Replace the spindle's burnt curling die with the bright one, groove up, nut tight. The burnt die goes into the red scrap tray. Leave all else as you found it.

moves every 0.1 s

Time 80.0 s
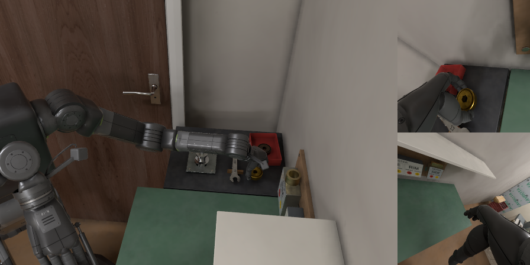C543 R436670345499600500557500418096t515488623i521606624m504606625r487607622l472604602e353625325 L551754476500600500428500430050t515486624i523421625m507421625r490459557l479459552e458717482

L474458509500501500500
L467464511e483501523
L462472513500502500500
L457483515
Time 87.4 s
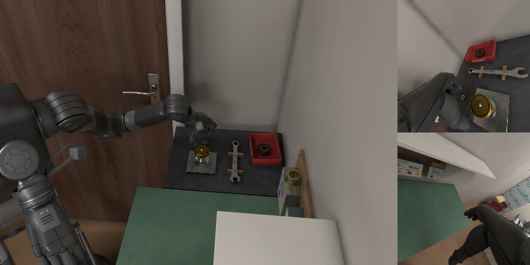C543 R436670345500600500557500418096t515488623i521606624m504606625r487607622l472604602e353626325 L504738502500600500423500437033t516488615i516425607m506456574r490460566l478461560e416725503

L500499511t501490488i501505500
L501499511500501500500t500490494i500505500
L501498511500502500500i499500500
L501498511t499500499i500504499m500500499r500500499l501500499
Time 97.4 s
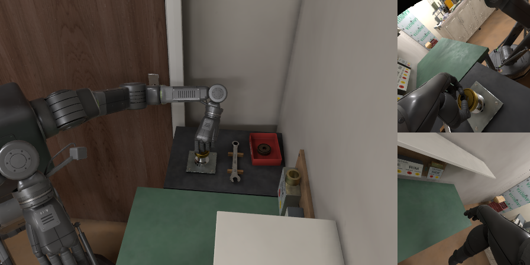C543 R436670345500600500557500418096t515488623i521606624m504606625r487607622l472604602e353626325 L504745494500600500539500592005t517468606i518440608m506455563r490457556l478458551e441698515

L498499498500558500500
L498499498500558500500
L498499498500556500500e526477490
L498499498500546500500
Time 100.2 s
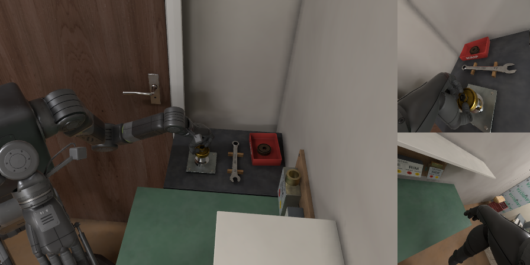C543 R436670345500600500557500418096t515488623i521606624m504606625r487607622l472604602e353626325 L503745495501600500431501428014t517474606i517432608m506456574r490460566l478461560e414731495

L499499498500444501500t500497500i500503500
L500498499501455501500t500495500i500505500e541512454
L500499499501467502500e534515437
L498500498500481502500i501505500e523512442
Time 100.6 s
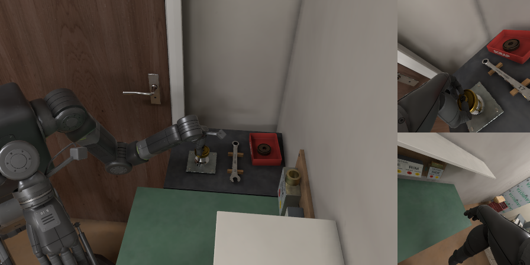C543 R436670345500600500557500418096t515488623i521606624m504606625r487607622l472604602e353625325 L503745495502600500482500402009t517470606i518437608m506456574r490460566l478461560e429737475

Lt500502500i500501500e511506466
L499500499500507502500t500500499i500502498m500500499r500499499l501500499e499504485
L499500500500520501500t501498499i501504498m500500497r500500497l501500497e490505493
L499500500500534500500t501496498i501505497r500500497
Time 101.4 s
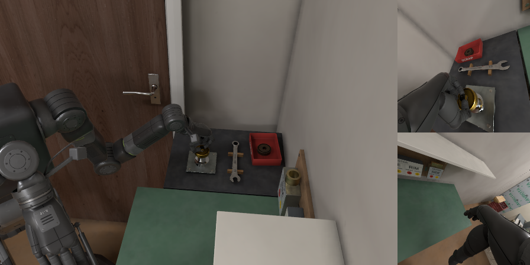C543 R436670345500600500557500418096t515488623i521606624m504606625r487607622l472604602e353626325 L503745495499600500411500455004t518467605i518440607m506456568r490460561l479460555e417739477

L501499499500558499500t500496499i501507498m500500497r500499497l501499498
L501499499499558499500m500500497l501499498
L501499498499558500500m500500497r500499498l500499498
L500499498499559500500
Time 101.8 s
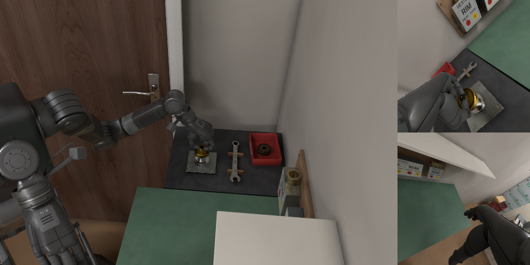C543 R436670345500600500557500418096t515488623i521606624m504606625r487607622l472604602e353625325 L504745495500600501406499534004t518467606i518440608m506456565r490459558l479459553e412730497

L500500498499558500500m500499498r500499498l500499498
L500500498500558500500
L500499497500557500500
L500499497500558500500t499496498r499498499l500500499
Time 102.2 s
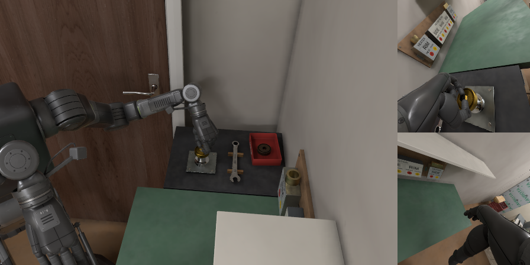C543 R436670345500600500557500418096t515488623i521606624m504606625r487607622l472604602e353625325 L504745494500600500461500592004t518467606i518440608m506455563r490459556l479458551e422718509

L500499497500559500500e544463515
L499499497500558499500e543456515
L499499497500558500500e543451512
L499499498500557500500e543457502
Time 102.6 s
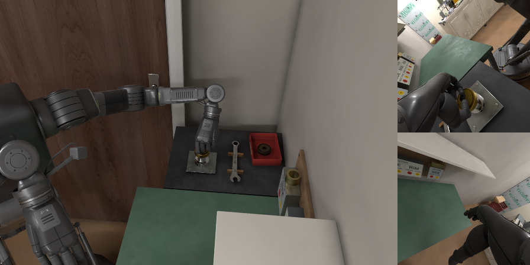C543 R436670345500600500557500418096t515488623i521606624m504606625r487607622l472604602e353626325 L504745494500600500541500591004t518467606i518440608m506455563r490457556l478458551e439700515

L499499498500557500500e541459496
L498499498500557500500
L498500498500558500500e531472489
L498499498500550500500
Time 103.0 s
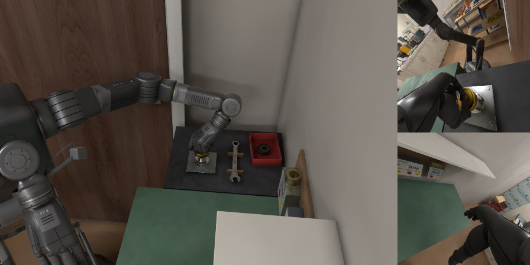C543 R436670345500600500557500418096t515488623i521606624m504606625r487607622l472604602e353626325 L503745493500600500594500533004t518467606i518440608m506455563r490457556l478458551e454687512

L498499498500539500500
L498499499499525500500
hold
hold
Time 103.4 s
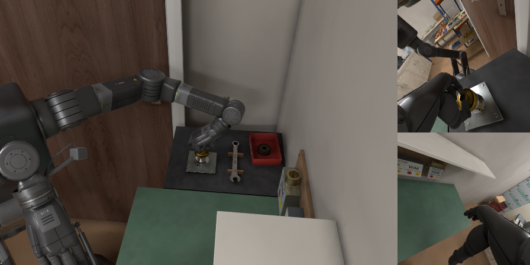C543 R436670345500600500557500418096t515488623i521606624m504606625r487607622l472604602e353626325 L503745493499600500600501504004t518467606i518441608m506455563r490457556l478458551e457683511

hold
Lt500498499i501503499
L499499498500495499500t500501500i500500501
L499499498500486499500i500499500
L500500499500474499500t500502500i500498499
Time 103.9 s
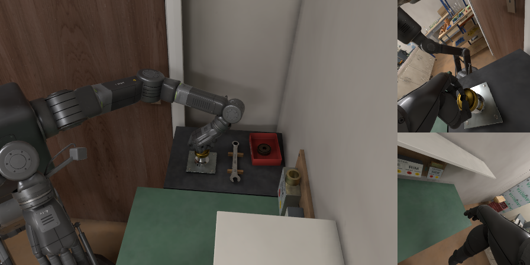C543 R436670345500600500557500418096t515488623i521606624m504606625r487607622l472604602e353626325 L503745493500600500599501516006t518469607i518439608m506455563r490457556l478458551e457684511

L500500499500460499500t500502500i500498499e488511506
L500499500500449500500t500504501i499497500
L500499501500444500500t499506501i498493500m500501504r500501502l500501501
L500499500500442500500t499506501i499495500m500501507r500502506l501502505
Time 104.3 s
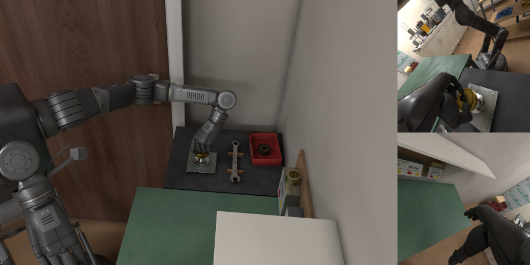C543 R436670345500600500557500418096t515488623i521606624m504606625r487607622l472604602e353626325 L504746493500600500564500577014t518474607i517434608m506456565r490458557l478459551e449690514

L500499500500442500500t499501499m500502507r500501505l500501504
L500499500500442500500m500500506r500501503l501501506e455523511
L500499500500443500500m500500504r500502504
L499499500500443500500m500499503l501501504
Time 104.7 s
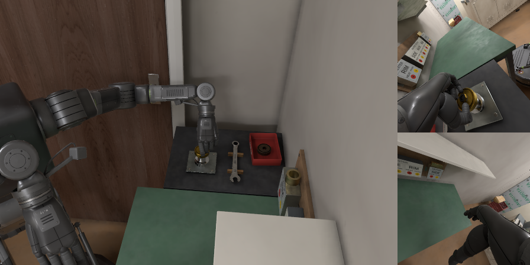C543 R436669345500600500557500418096t515488623i521606624m504606625r487607622l472604602e353625325 L504746494500600500487500599015t517474606i517432608m506457573r490460563l479461558e431700519

L499499500500443500500l500500502
L499499500500443500500r500500502
L499498499500442500500e459519494
L499499499500443500500r500499501e468529482
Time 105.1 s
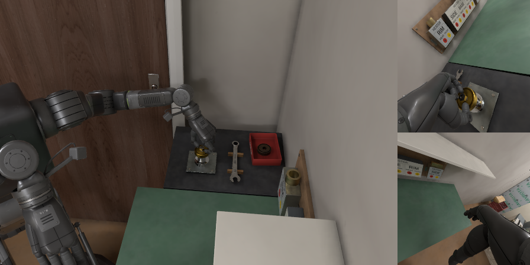C543 R436670345500600500557500418096t515488623i521606624m504606625r487607622l472604602e353626325 L503746495500600500419500558014t517474606i517432608m506456574r490461565l478461559e412708518

L499499498500442500500r500499501e479534474
L499499498500442500500
L499499499501442500500
L499499499501442500500
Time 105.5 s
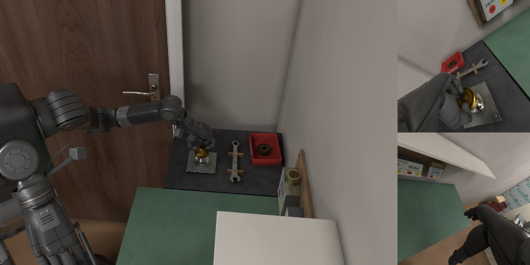C543 R436670345500600500557500418096t515488623i521606624m504606625r487607622l472604602e353626325 L503745495500600500402500481014t517474606i517432608m506456574r490460566l478461559e406721508

L500499499500442501500
L499499499500441501500
L499499498501442501500
L499499498501444501500t500497500i500503500
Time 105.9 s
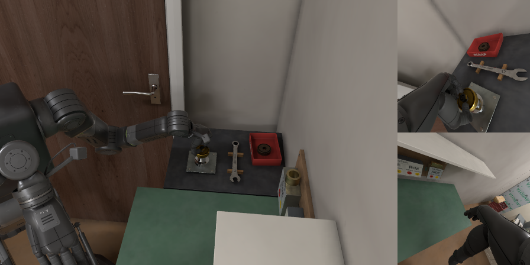C543 R436670345500600500557500418096t515488623i521606624m504606625r487607622l472604602e353625325 L503745495502600500447500415014t517474606i517432608m506456574r490460566l478461559e418732493

L500499499500455501500t500495500i500505500e540514454
L500499499500469501500e532518437
L498500498500481502500i501505500e523514439
Lt500502500i500503500e513507462
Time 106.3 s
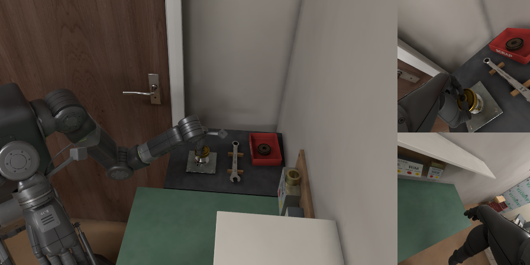C543 R436670345500600500557500418096t515488623i521606624m504606625r487607622l472604602e353626325 L503745494502600499484500401008t517470606i518437608m506456574r490460566l478461559e431738470

L499499499501504502500t501501499i501502499r500500499e501503484
L499500500501517501500t501498499i501503498m500500497r500500497l501500498e491505492
L499499500500531500500t501496498i501504497
L499500500500543500500t500496499m500500497r500500497l501499497
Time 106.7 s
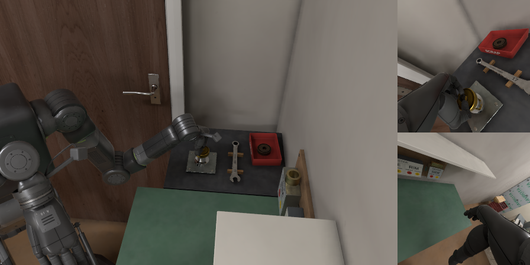C543 R436670345499600500557500418096t515488623i521606624m504606625r487607622l472604602e353626325 L503746495500600500456500410006t518469605i519439607m506456571r490460564l479461557e427740467

L500499500500551500500t500495498i500506498m500500497r500500497e464497540
L500499499500556500500m500500497l500500498
L500499499500557500500t500496499m500500497r500500497l500500498
L500499499500558499500t500496499i501507498m500500497l500500498
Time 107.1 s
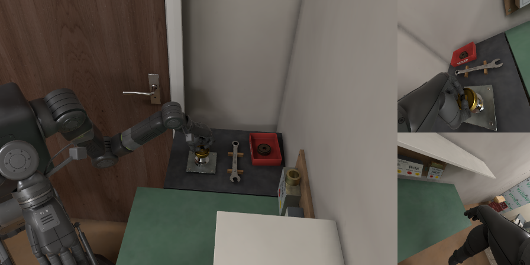C543 R436669345500600500557500418096t515488623i521606624m504606625r487607622l472604602e353626325 L503746495499600501406500467005t518467606i518440607m507456568r490460560l479460555e414737483

L501499499499558500500m500500497r500499497l500499498
L501499498499558500500t500496498m500500497r500499497l500499498
L500500498499558500500
L500500498499558500500m500499498r500499498l500499498e518473532
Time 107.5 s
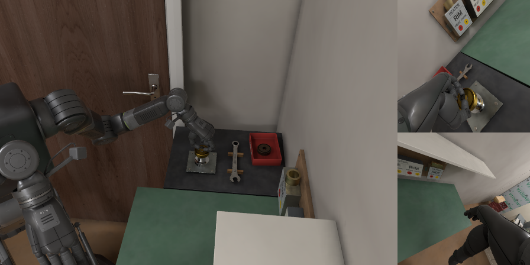C543 R436669345500600500557500418096t515488623i521606624m504606625r487607622l472604602e353626325 L504746495500600500412499547004t518467606i518440608m507456564r490459557l478459552e412727501

L500500498500558500500
L500499497500558500500
L500499497500559500500m500500499r499499499
L500499497499559500500e544465515
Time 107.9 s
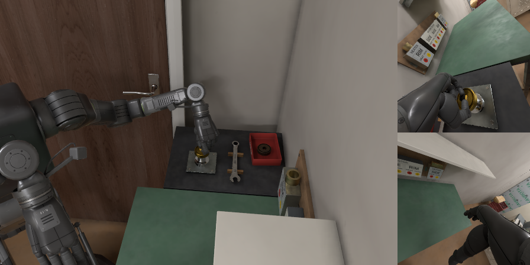C543 R436670345500600500557500418096t515488623i521606624m504606625r487607622l472604602e353626325 L504746494500600500475500597004t518467606i518440608m507455563r490458556l478458551e425715511

L500499497499558499500e543458514
L499499497500557499500e543451513
L499499498501557499500
L499499498500557500500e542461496
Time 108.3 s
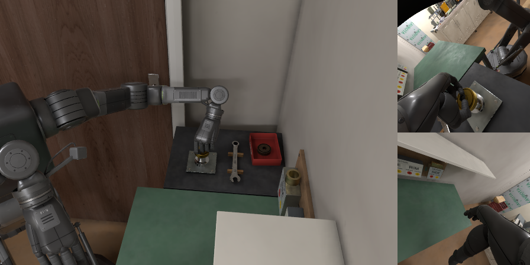C543 R436670345500600500557500418096t515488623i521606624m504606625r487607622l472604602e353625325 L504746494500600500553500585004t518467606i518440608m507455563r489458556l478458551e442698515

L498499498500557500500t499498499i501504498r500499500e539463493
L498500498500558500500i501505498
L498500498500553500500t498497498i501506497
L498499499500543500500t499496498
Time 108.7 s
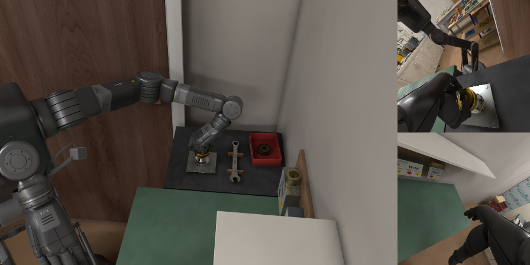C543 R436670345500600500557500418096t515488623i521606624m504606625r487607622l472604602e353625325 L503746493500600500595500531005t518467606i518440607m507455563r490457556l478458551e455686512

L498499499500529500500t499497498i501504498e509487497
Lt500499500i500501500
L499499498500498500500t500501500i500499500
L499499499500484499500t500502500i500498500
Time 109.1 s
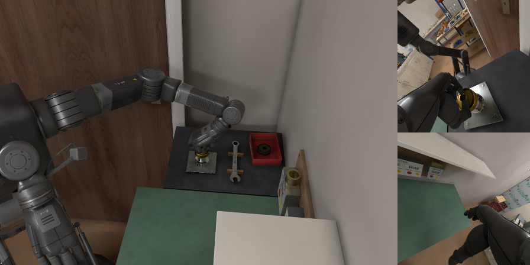C543 R436670345500600500557500418096t515488623i521606624m504606625r487607622l472604602e353626325 L503746493499600500600501510006t518468606i518439608m507455563r490457556l478458551e458682511

L500500499500470499500t500503501i500498500
L500499499500456499500t500503501i500497500
L500499499500447500500t500506501i499494500m500501503r500502502l500501502e478520509
L500499500500443500500t499504500m500501507r500503504
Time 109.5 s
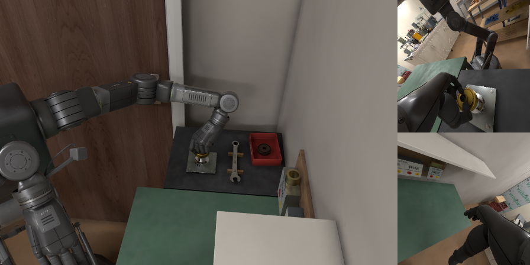C543 R436670345500600500557500418096t515488623i521606624m504606625r487607622l472604602e353626325 L504746493500600500574500567013t518473607i518434608m507456564r490458557l478459552e451689513

L500499501500443500500t499502499m500502507r500502507l501502505
L500499500500442500500m500500506l501501503e457523512
L500499500500443500500m500500505
L499499500500443500500r500500502l501501503
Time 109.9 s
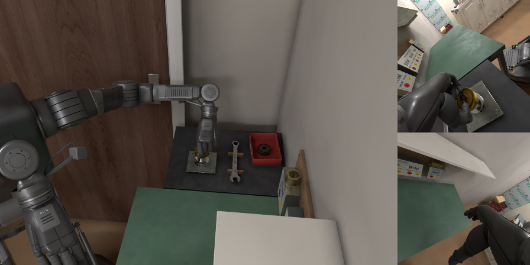C543 R436669345500600500557500418096t515488623i521606624m504606625r487607622l472604602e353625325 L504746494500600500501500600015t517474606i517432608m507457572r490460563l478460556e435698518

L499499500500443500500r500500502e450528501
L499498500500442500500m500500501r500500502e452532493
L500499500500442500500r500500502l500500502
L499499499500442500500
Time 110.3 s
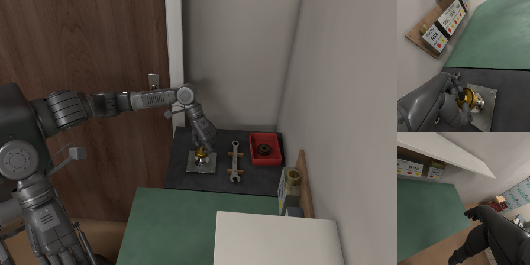C543 R436669345500600500557500418096t515488623i521606624m504606625r487607622l472604602e353626325 L504746495499600500427499569015t517474606i517432608m507457574r490460566l479461559e415710517

L499499499500443500500e469522485
L499499498500443500500
L499499499500442500500e493530473
L499499499501442500500
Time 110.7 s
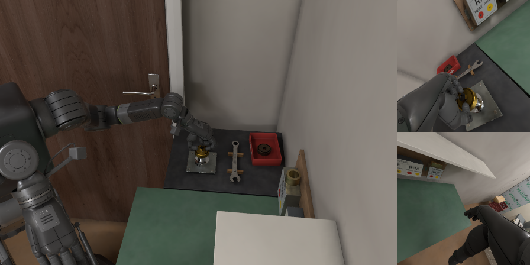C543 R436670345500600500557500418096t515488623i521606624m504606625r487607622l472604602e353626325 L503746495500600499400500495015t517474606i517432608m507457574r490460566l479461560e406720509

L499499499501442500500
L499499499501442500500
L499499499500441501500
L499499498500442501500
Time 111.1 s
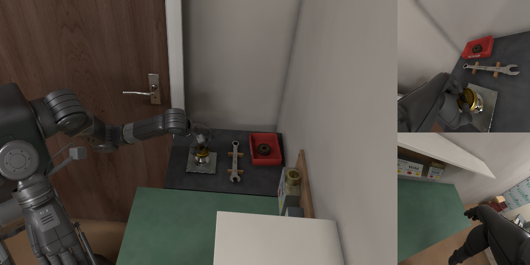C543 R436669345500600500557500418096t515488623i521606624m504606625r487607622l472604602e353626325 L503746495501600499436500423015t517474606i517432608m507457574r490460566l479461560e415731495

L499499498500447502500t500495500i500504500
L500499499501460501500i500505500e536511458
L499499500501473501500e528515442
L498500499500483502500t500498500i500505500e520512447
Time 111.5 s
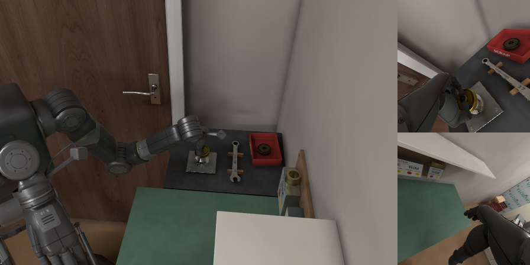C543 R436670345500600500557500418096t515488623i521606624m504606625r487607622l472604602e353626325 L503746495502600500480500402009t517470607i518436608m507457574r490460566l479461560e429737475

L498500498500492502500t500503500i500501500
Lt500500499i500503499m500500499r500500499l500500499
Lt501497498i501505497m500500497r500500497l501500497
Lt501495498i501506497
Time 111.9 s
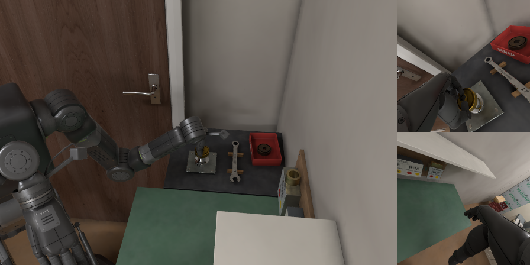C543 R436670345500600500557500418096t515488623i521606624m504606625r487607622l472604602e353626325 L503746494500600500487500401007t517470606i518439607m507457573r490460565l479461558e432738469

Li501504498m500500497r500500497l501499497
Lm500500497r500500497l501500497
Lt500497499i500504499m500500497l500500498
L499498499500502500500t500497499m500500497r500500497l500500498e500501494
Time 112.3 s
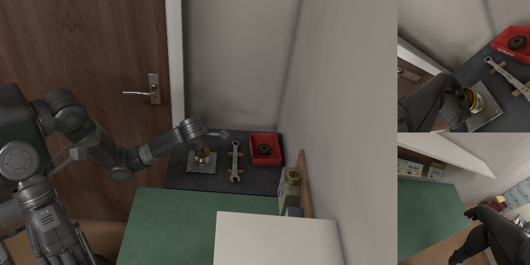C543 R436670345500600500557500418096t515488623i521606624m504606625r487607622l472604602e353626325 L503746494500600500486500401005t518468606i518439607m507457568r490460561l479461555e432738469

L499498499500509500500i501505498m500500497r500499497l500500498e495502497
L499499500500518500500m500500497l500499498
L500499500500532500500t500497499i501506498m500500497r500499497l500499498
L500499500500546500500m500499498
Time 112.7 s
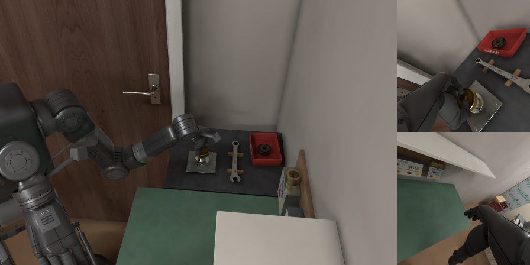C543 R436670345500600500557500418096t515488623i521606624m504606625r487607622l472604602e353626325 L503746494499600500462500408004t518467606i518440607m507457565r490459558l479460552e427739471

L500499500500554499500i501506498m500499498r500499498l500499499e462496537
L500499500500557499500t500496498i501506497l500499499
L500499499500558499500m500499499r500499499
L501500499500558499500r500499499
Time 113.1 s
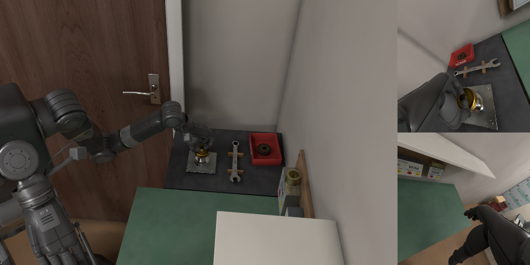C543 R436670345500600500557500418096t515488623i521606624m504606625r487607622l472604602e353626325 L503746495500600500404500472005t518467606i518440608m507455563r490458556l478459551e413736487

L501499499500557500500
L501499499499558500500e499473540
L501499498499558500500
L501499498499558500500
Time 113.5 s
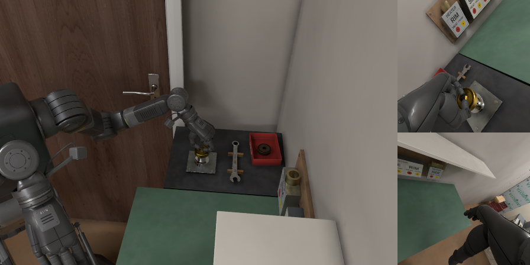C543 R436669345500600500557500418096t515488623i521606624m504606625r487607622l472604602e353626325 L504746495499600501414499551005t518467606i518440607m507455563r490458556l478459551e411725504

L500499498500557500500e530473523
L500499497499557499500
L500499497499558500500
L500499497500558500500
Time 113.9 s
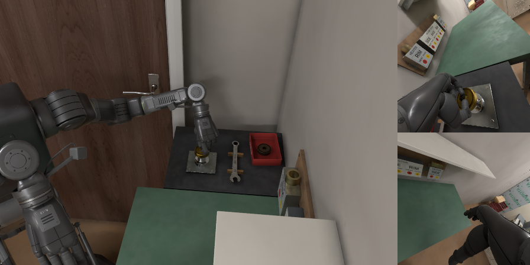C543 R436670345500600500557500418096t515488623i521606624m504606625r487607622l472604602e353625325 L504746494500600500478500598005t518467606i518440607m507455563r490458556l478459551e425714512

L499499497500559500500e547458512
L499499497500558500500e545455509
L499499497500558500500e546454503
L498499497500557499500
